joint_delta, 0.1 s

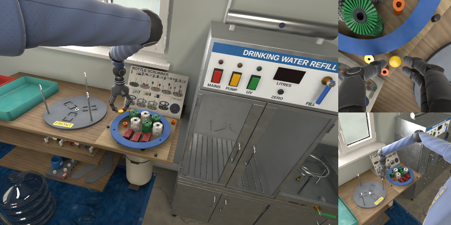R joints 83 36 -116 71 -60 4 15, 865 -367 58, -1 0 -100, -37 93 0, 41, tips 0 -32 176, 15 31 178, -15 31 178. Torso joints 899. Base. Camera -155 -596 760, 82 -8 -57, -1 -99 11

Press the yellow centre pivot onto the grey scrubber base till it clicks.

R487494500485510498494501t500500500i500500500m500500500 B500500500
